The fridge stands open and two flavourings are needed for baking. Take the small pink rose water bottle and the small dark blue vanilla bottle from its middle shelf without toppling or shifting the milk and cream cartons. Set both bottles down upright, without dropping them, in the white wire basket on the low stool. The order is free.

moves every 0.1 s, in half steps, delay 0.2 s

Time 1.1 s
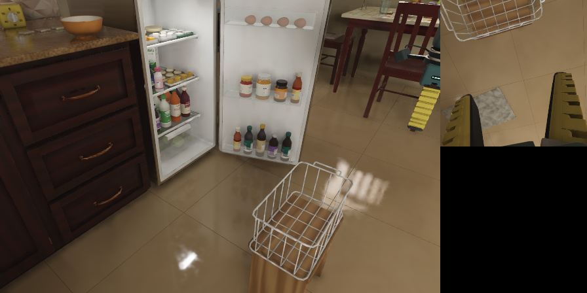C533 R617574397500600500561500579092e684531367

hold
B501500500
B505500502
B511500504
B517500506
B522500507
B527500509
B532499511
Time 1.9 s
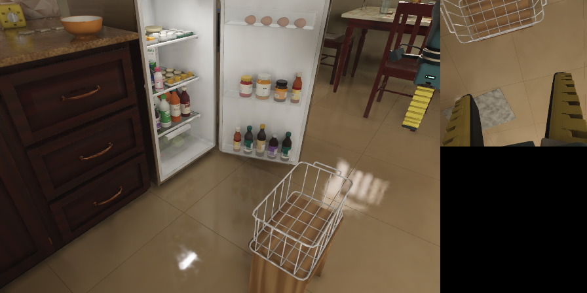C533 R611574400500600500559500580092e678531371

B536499512
B541499514
B546498516
B550497517
B553497518
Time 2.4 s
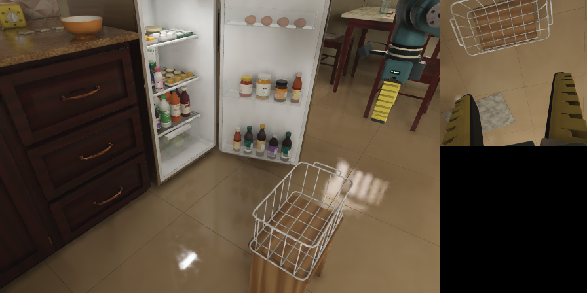C533 R595574408500600500556500583092e662531384

B557496519
B561494520
B564493521
B566492522
B568490523
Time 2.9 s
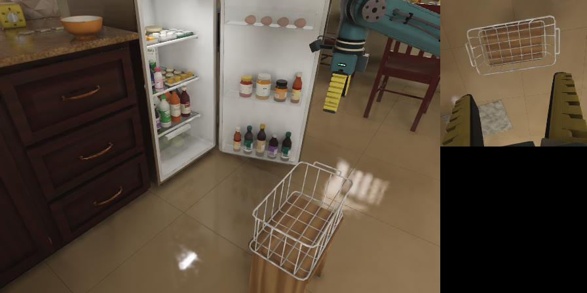C533 R569574422500600500550500587092e636531403

B570489524
B571488524
B572486524
B572484524
B572483525
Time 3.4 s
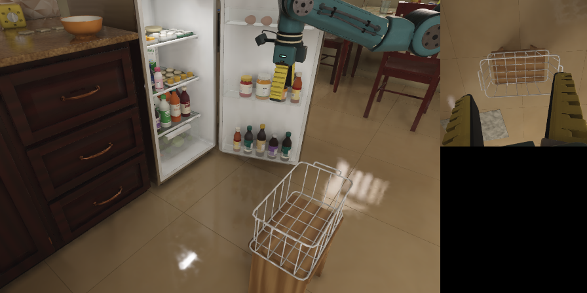C533 R533574441500600500541500591092e606531427

B571482525
B570481524
B569480523
B567479523
B564478523
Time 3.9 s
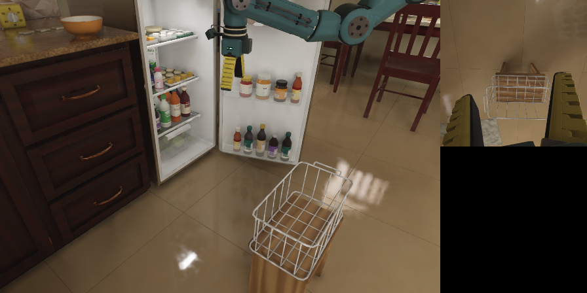C533 R504574457500600500533500594092e574531451

B562478522
B559478521
B555478520
B552479519
B548480518
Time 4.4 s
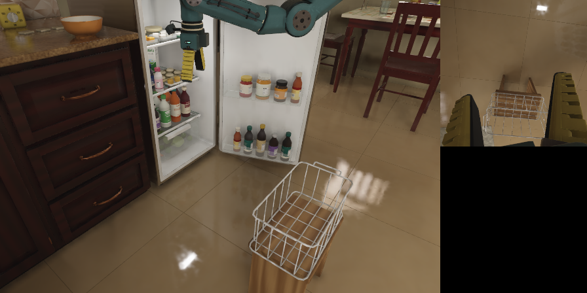C533 R474574473500600500525500597092e546531472

B544480516
B540481515
B536483513
B531485512
B526487510
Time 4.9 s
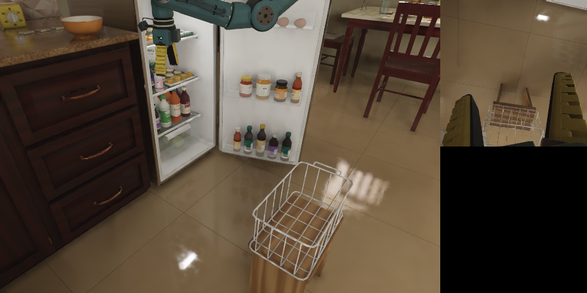C533 R453574484500600500519500598092e525531488

B521489508
B517491506
B513494505
B508496503
hold
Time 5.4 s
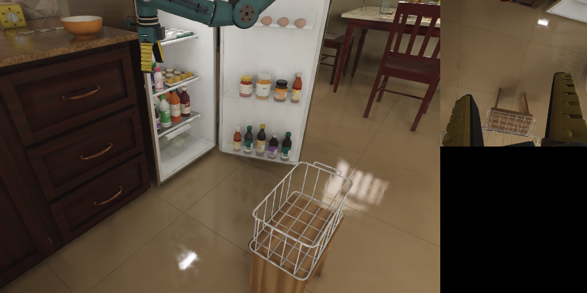C533 R442574490500600500516500599092e515531495

hold
hold
hold
hold
R500502500
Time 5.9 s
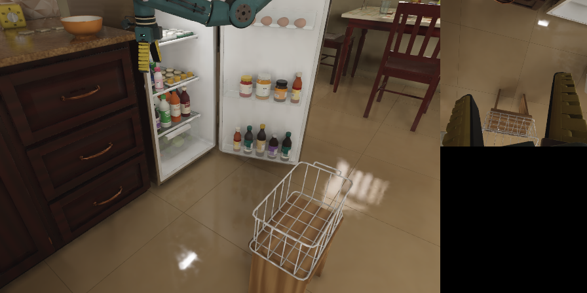C533 R441574491500600500516500599092e515531496

R500510500e500510500
R500520500e500522500
R500530500e500532500
R500540500e500538500
R500548500e502542499
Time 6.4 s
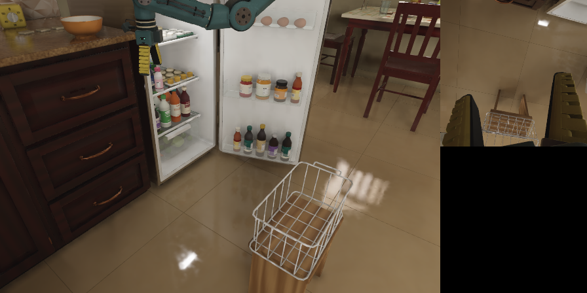C533 R441579491500600500516500599092e515535496

R500550500e502544499
R500548500e500544500
R500544500e500542500
R500540500e500540500
R500538500e500540500
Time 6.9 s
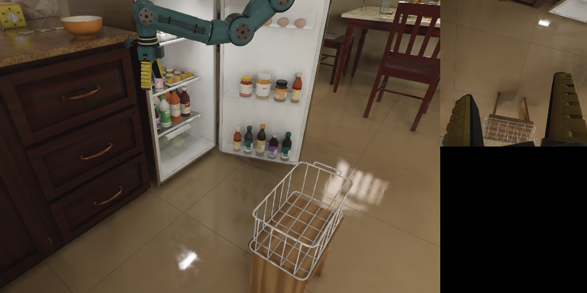C533 R441592491500600500516500599092e515547496

R500540500e500540500
R500538500e500540500
R500540500e500540500
R500538500e500540500
R502540499e500540500
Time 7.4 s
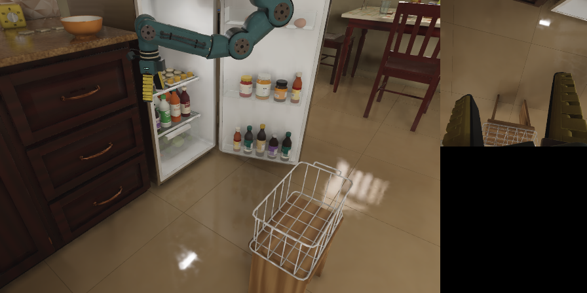C533 R441603491500600500516500599092e515558496

R500538500e500540500
R500538500e500540500
R500538500e500538500
R500538500e500536500
R500536500e500536500
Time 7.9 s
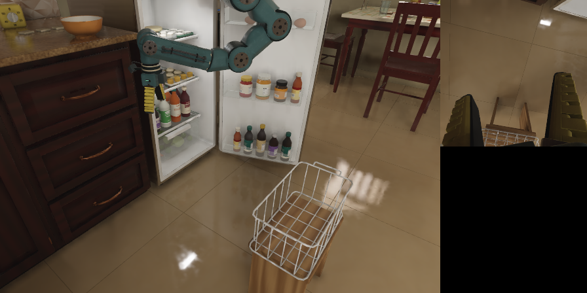C533 R441613491500600500516500599092e515568496

R500536500e500536500
R500536500e500536500
R500536500e500536500
R500532500e500536500
R500524500e500534500
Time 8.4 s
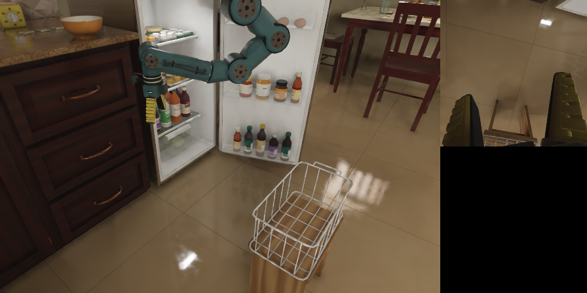C533 R441623491500600500516500599092e515578496

R500514500e498524501
R500506500
hold
hold
hold
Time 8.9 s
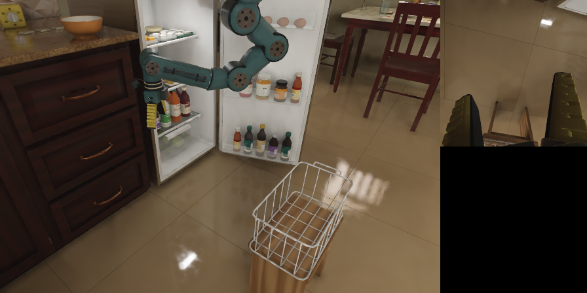C533 R441627491500600500516500599092e515583496

hold
R499498528502502506460
R498496558502504512460
R500494587502504518460
R497492604504506524500
R497490615506506525500
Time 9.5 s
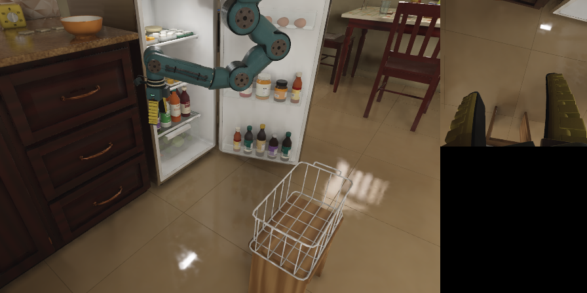C533 R441626502492600501518501598068e519584497

R496490620506506525500
R495490622509508527500
R495488622509508527500
R497488621509506527500
R495488622509506527500
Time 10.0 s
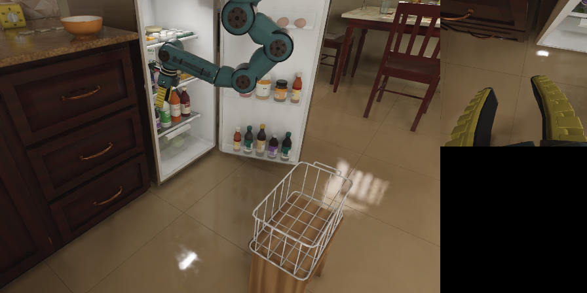C533 R440623534469595507524501597051e522585494

R495488624509508527500
R495488624509508527500
R495488624511508528500
R495488622511508526500
R496488620511508526500
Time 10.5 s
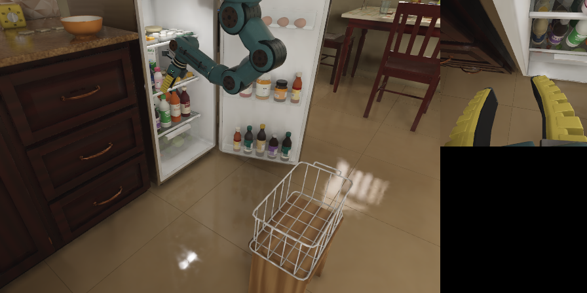C533 R439620567447583516529501596051e513588499

R496488620511508526500
R495490618511508528500
R494492614511506528500
R494494608511506528500
R494496595511506528500
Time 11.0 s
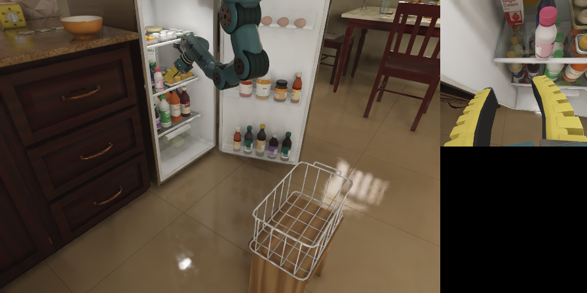C533 R438618599430566526535500594051e505589513

R493502568510504524500
R494506538508504516500
R494506515503502509500
hold
hold
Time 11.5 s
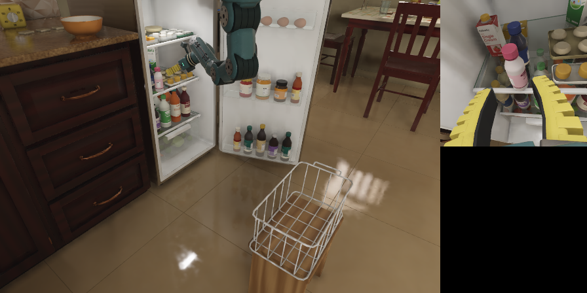C533 R436618615420551533538500593051e504589523

hold
R480498509
R458498520
R444496527
R443498525
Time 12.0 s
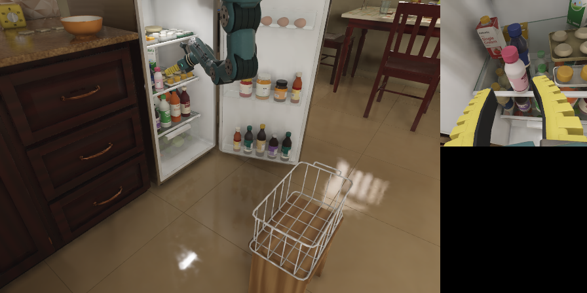C533 R432618617420550533538500593051e502589525

R448500520
R453500518502502499500
R460500518
R467500513500500500460e479496518
R480500509500500500460
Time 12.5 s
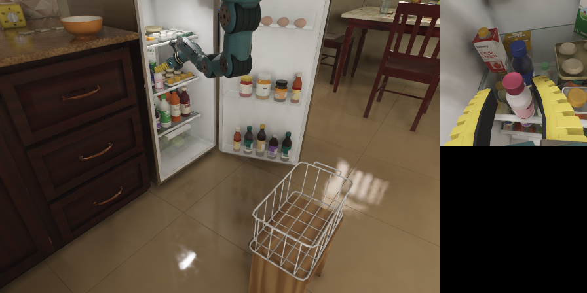C533 R418618623420550533538500592051e494585533

R492500503500500500460
R498496501500500500464
R500500500
hold
hold
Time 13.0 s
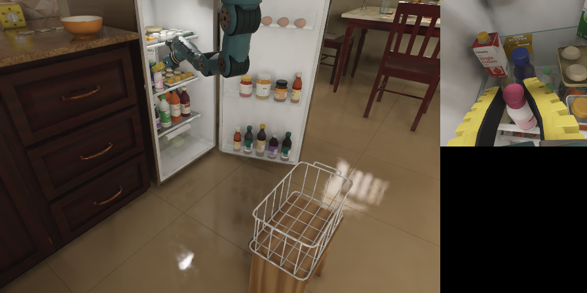C533 R416618624420550533538500592025e492584535

R504496499
R508490497
R519482494
R527478491
R520486491
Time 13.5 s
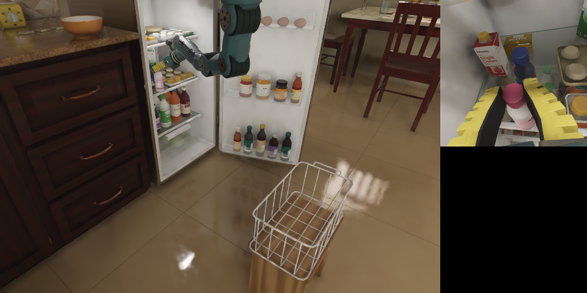C533 R418616623420550533538500592024e493585534

hold
R498498501
hold
R506500498
R526498489
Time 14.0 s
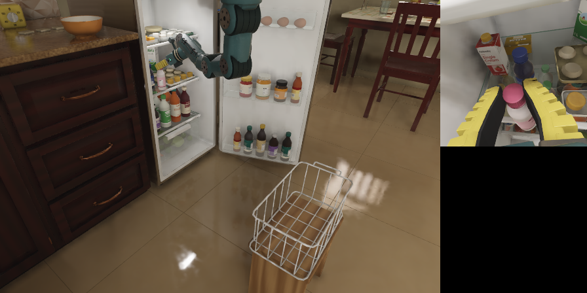C533 R420614622420550533538500592024e495585532

R549496477
R571496455501498502500
R578494431501496502500
R565494406500492500500
R545496388500490500500
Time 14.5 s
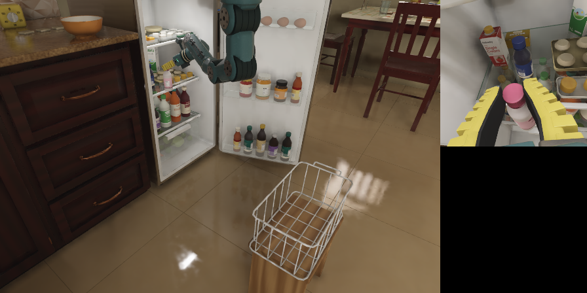C533 R434613612420550533538500593024e504590521

R520496377500488500500
R497498372498484501500
R479498374499484503500
R470498375501484502500
R467498372500484500500
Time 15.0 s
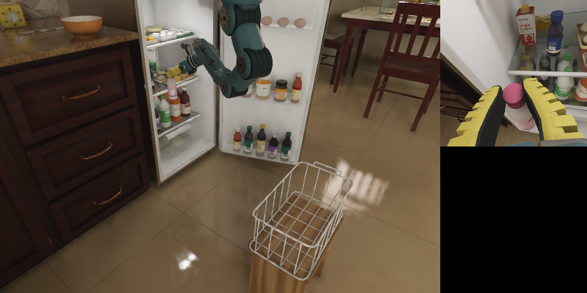C533 R439612580417550524528500596024e516593496

R465500372500484500500
R466500374500484500500
R469498376499484503500
R468498374499484503500
R468500374500484500500
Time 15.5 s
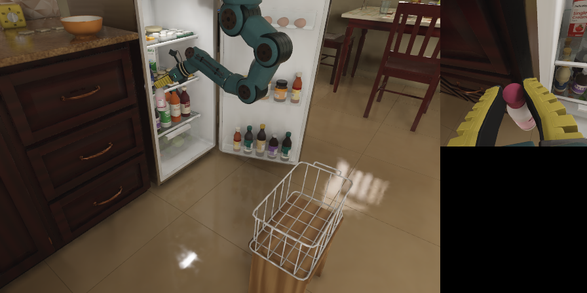C533 R430612546414550513514500599024e532590484

R469498376500484500500
R472498374498484501500
R478498372499484503500
R486500372499482503500
R496500370498482501500
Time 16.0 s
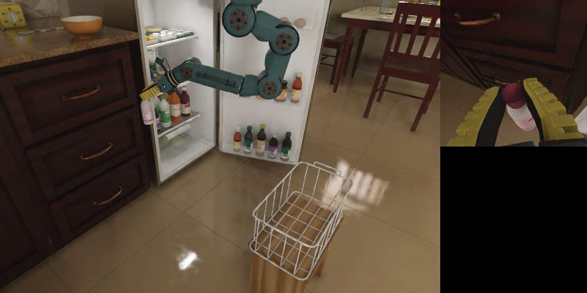C533 R423612511414550501501499600024e546589497

R506500369500482500500
R518500372500482500500
R530500376498480501500
R542502380497480499500
R554502385499480498500
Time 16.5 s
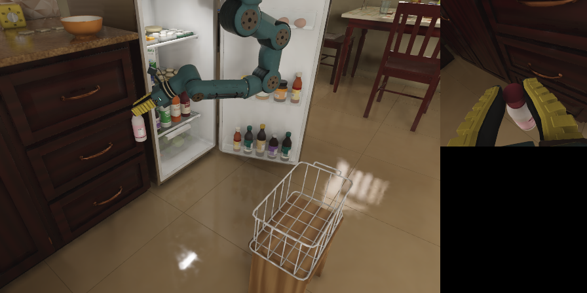C533 R426611477414549487484499599024e543591515

R567502391500482500500
R577502398500482500500
R587502407499482498500
R594502416499482498500
R601504424501484497500
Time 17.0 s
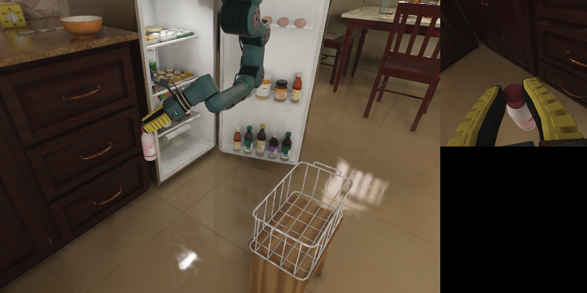C533 R445612448417549473468500595024e528593528

R607504430501486497500
R612502437499486498500
R614504443500486500500
R615504446502486499500
R616504448501488497500
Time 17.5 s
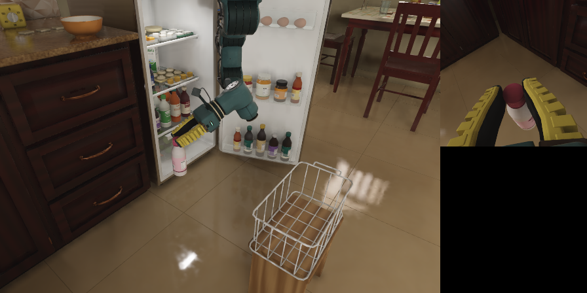C533 R475612429422549461455500589024e508596523

R616504448501488497500
R617502448504488499500
R617502448504486499500
R617502448501486497500
R616506450501488497500
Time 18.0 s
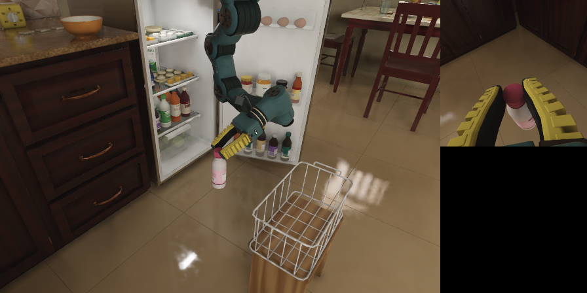C533 R507612415427549452445500583024e510601503

R616510450502488499500
R610526450502488499500
R597548457504488499500
R568578469504490499500
R538602481
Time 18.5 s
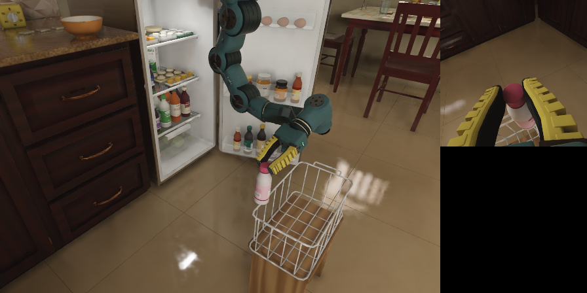C533 R537618402433549444436500577024e526602487

R515614493502498499500
R504616499
R498616501
R494610500
R494590500
